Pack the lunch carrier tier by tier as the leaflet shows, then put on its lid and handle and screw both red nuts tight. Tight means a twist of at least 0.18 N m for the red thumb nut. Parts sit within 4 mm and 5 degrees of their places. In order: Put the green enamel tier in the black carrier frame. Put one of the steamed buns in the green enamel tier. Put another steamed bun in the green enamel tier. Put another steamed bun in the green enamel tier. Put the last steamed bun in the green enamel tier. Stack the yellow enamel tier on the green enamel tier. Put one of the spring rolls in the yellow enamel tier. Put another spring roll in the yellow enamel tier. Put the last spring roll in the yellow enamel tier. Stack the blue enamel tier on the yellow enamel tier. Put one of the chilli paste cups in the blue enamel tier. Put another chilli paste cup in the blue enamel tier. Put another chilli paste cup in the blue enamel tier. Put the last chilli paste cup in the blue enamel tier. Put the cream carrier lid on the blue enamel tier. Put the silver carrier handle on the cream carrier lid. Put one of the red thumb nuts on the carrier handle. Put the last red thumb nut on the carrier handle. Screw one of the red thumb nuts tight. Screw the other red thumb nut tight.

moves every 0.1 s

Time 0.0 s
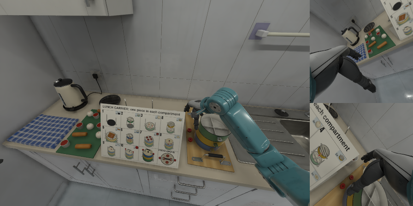C540 R549603345500600500485500599096t515488623i523605624m506606625e598594279 L372595277500600500515500401096t515512623i521394624m504394625e388586195 E491540

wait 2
Ri501500500
Ri502500500m501500500
Rm502500500
Rm502500500
hold
Ri501500500
hold
Ri500498501
R506501498500501501500i500497501
R516502496500504502500t500509502i500493502m500495500
R529503493500507504500t500502501i500497501m500497500
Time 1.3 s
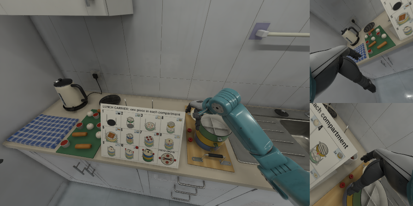C540 R551604344499600500487500599096t515490624i524602626m506605625e600594277 L372595277500600500515500401096t515512623i521394624m504394625e388586195 E491540

R541504490500510506500t500507502i500496501m500495500
R549505487500512507500t500499500i500501499m500498500
R552506486500513507500m500499500
R551506486500512507500
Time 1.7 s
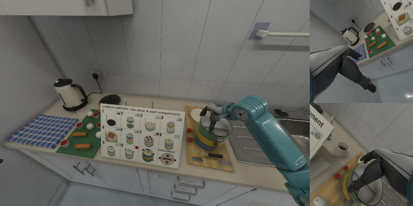C540 R570606339489599501503499600092t515493625i524600626m506601625e610594262 L372595277500600500515500401096t515512623i521394624m504394625e388586195 E491540

R548505487500511507500
R539504489500510505500
R529504492500508504500
R517503496
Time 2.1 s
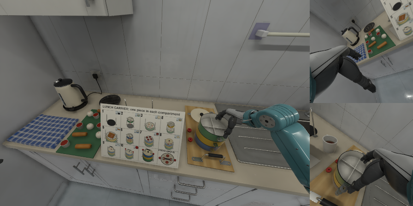C540 R586607335481598504517500599094t515492624i524601625m506601625e614594248 L372595277500600500515500401096t515512623i521394624m504394625e388586195 E491540

R507501499
hold
hold
R500501500
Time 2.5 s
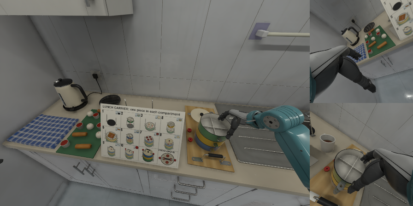C540 R588608334481598504518500598094t515492624i524601625m506601625e614594247 L372595277500600500515500401096t515512623i521394624m504394625e388586195 E491540

R500509500
R500518501
R500523500
R500524500
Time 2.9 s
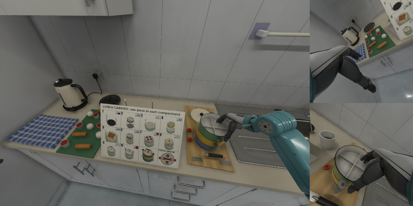C540 R588615334481598504518500598094t515492624i524601625m506601625e613595245 L372595277500600500515500401096t515512623i521394624m504394625e388586195 E491540

R500523500
R500519500
R500511500
R500504500
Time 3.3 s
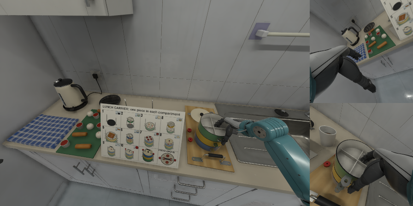C540 R588621335481598504518500598094t515492624i524601625m506601625e610598242 L372595277500600500515500401096t515512623i521394624m504394625e388586195 E491540

hold
Rt500502500i500496500m500497500
Rt500504500i500494500m500495500
Rt500504500i500494500m500495500
Rt500504500i500494500m500495500
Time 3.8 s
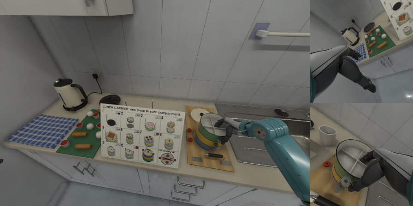C540 R588621335481598504518500598085t515496625i524595625m506597625e610598242 L372595277500600500515500401096t515512623i521394624m504394625e388586195 E491540

Rt500504500i500494500m500495500
Rt500504500i500494500m500495500
Rt500504500i500499500m500495500
Rt500504500m500495500
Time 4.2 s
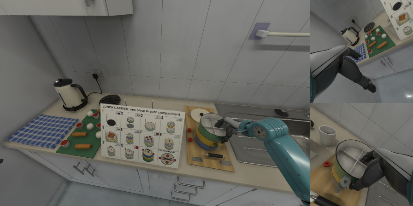C540 R588621335481598504518500598074t515501625i524590625m506591625e610598242 L372595277500600500515500401096t515512623i521394624m504394625e388586195 E491540

Rt500504500m500495500
Rt500504500i500496500m500498500
Rt500517500i499490500m500492499
Rt501530498i499484500m500486498
Rt502534497i499483500m500484498
Rt502535496i499481499m500482497
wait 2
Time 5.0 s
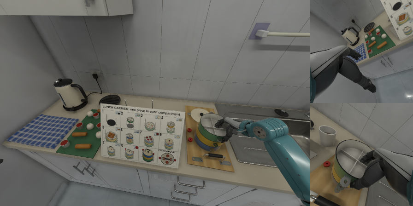C540 R588621335481598504518500598069t515504625i524588625m506588625e610598242 L372595277500600500515500401096t515512623i521394624m504394625e388586195 E491540

R500492500
R500482500
R500470501
R501463502500499500500
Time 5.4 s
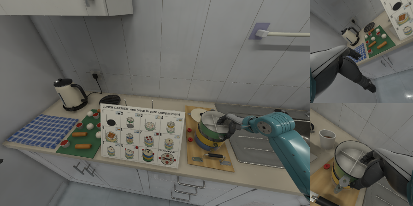C540 R588613335481598504518500598069t515504625i524588625m506588625e612596244 L372595277500600500515500401096t515512623i521394624m504394625e388586195 E491540

R503464507500493500500
R505470513500486501500
R506481517500482501500e510485521
R507490518500481500500
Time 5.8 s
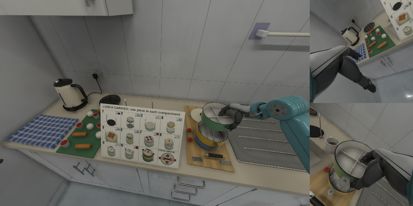C540 R590603340480598499498501600069t515504625i524588625m506588625e617589253 L372595277500600500515500401096t515512623i521394624m504394625e388586195 E491540

R506495518500481500500
R506495518501481500500
R506495518501481501500t503535495
R506496519501480501500
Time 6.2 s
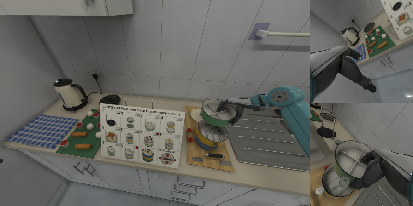C540 R593601347481598493470501595068t515504625i524588625m506588625e620583262 L372595277500600500515500401096t515512623i521394624m504394625e388586195 E491540

R506496519500480500500
R506495518500481500500
R507495518501481500500
R506495517501482500500
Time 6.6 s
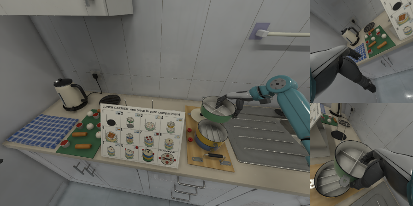C540 R596600355484598488445501583068t515504625i524588625m506588625e618577273 L372595277500600500515500401096t515512623i521394624m504394625e388586195 E491540

R505496515501484500500
R503497512501488500500
R502498506501493500500
R501498502
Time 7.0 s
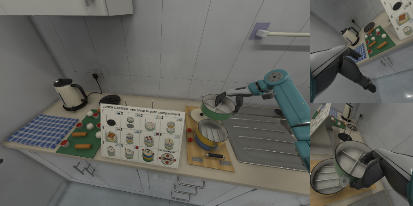C540 R597599358486598487433500574068t515504625i524588625m506588625e615573282 L372595277500600500515500401096t515512623i521394624m504394625e388586195 E491540

hold
hold
R499499500500500501500
hold
R500499500
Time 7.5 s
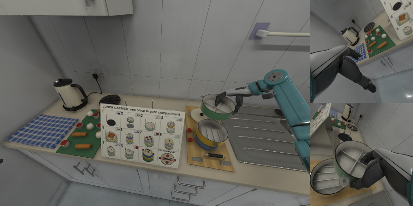C540 R597599359485598487433500574068t515504625i524588625m506588625e615573282 L372595277500600500515500401096t515512623i521394624m504394625e388586195 E491540

hold
Re503496499
Re509489496
R501499500500500500500e514482494
Re515479494
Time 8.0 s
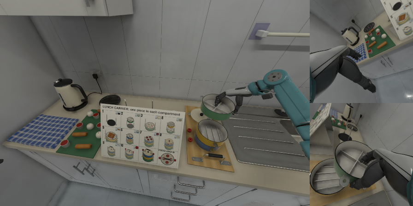C540 R597599359486598486433500574068t515504625i524588625m506588625e618570281 L372595277500600500515500401096t515512623i521394624m504394625e388586195 E491540

Re514479495
Re512480496
Re509482498
Re508481497
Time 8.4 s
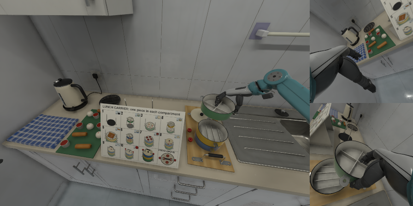C540 R597599359486598486433501574068t515504625i524588625m506588625e622561279 L372595277500600500515500401096t515512623i521394624m504394625e388586195 E491540

Re507481498
Re506482499
Re504485499
Re503486500
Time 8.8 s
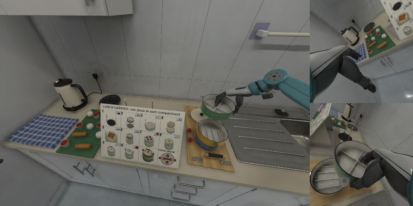C540 R597599359486598486433500574068t515504625i524588625m506588625e625554278 L372595277500600500515500401096t515512623i521394624m504394625e388586195 E491540

Re503486500
Re503485500
hold
Re501488501
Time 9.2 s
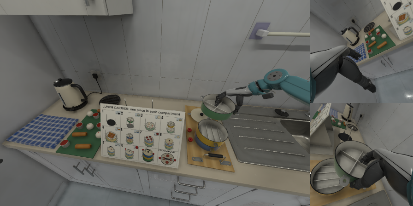C540 R597598359485598486433500574068t516504625i524588625m506588625e626548278 L372595277500600500515500401096t515512623i521394624m504394625e388586195 E491540

hold
Re500490502
hold
hold
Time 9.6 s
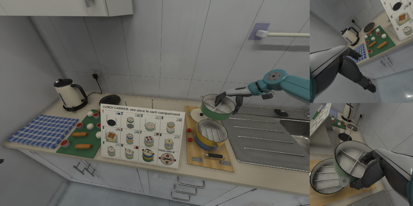C540 R597599359485598486433500574068t516504625i524588625m506588625e626545279 L372595277500600500515500401096t515512623i521394624m504394625e388586195 E491540

hold
hold
hold
E508500
E528502
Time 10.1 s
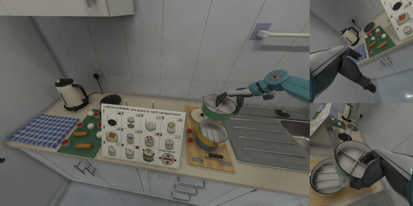C540 R599599357485598487434500575068t516504625i524588625m506588625e627546277 L373595279500600500514500401096t515512623i521394624m504394625e387586197 E492540

E556503
E587505
E615506
E637508
